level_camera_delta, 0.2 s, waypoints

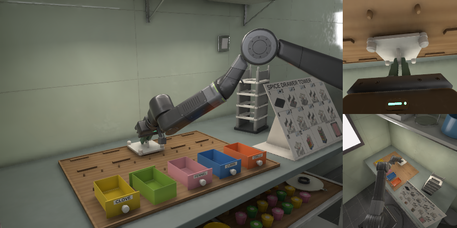R -117 361 1051, -36 72 59, -85 0 -52, 8. Base. Camera 410, -1 24 97, 100 3 0

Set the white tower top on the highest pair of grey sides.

R500493500500500500492 B500500500
